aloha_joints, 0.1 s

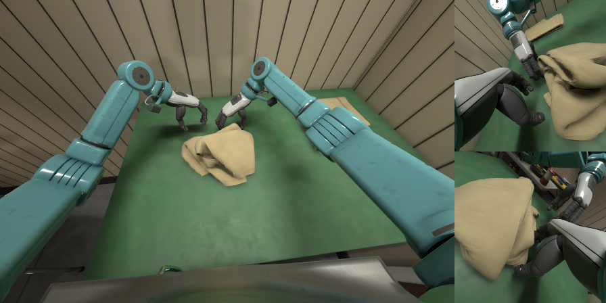R joints 79 6 -50 42 84 -87 -71, 595 -54 35, -8 -1 -100, -14 99 0, 60, tips 15 9 124, 21 84 125, 4 84 125. L joints 64 19 -36 81 65 -84 -19, 583 87 77, -12 -7 -99, -51 86 0, 55, tips 15 -12 124, 21 -82 125, 4 -82 125. Torso joints 225. Base. Head -4 54. Camera 176 -5 468, 58 -4 -81, -7 -100 0
[1.122, 0.333, -0.620, 1.415, 1.139, -1.474, -0.339, 0.57, 0.015, -0.012, 0.124, 0.021, -0.082, 0.125, 0.004, -0.082, 0.125, 1.379, 0.113, -0.877, 0.727, 1.468, -1.521, -1.235, 0.62, 0.015, 0.009, 0.124, 0.021, 0.084, 0.125, 0.004, 0.084, 0.125, 0.225, 0.000, 0.000, 0.000, -0.067, 0.950]

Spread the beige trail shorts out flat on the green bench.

[1.122, 0.334, -0.620, 1.415, 1.139, -1.473, -0.339, 0.57, 0.015, -0.012, 0.124, 0.021, -0.082, 0.125, 0.004, -0.082, 0.125, 1.364, 0.119, -0.876, 0.739, 1.465, -1.509, -1.235, 0.62, 0.016, 0.009, 0.125, 0.021, 0.084, 0.125, 0.004, 0.084, 0.125, 0.225, 0.000, 0.000, 0.000, -0.067, 0.950]
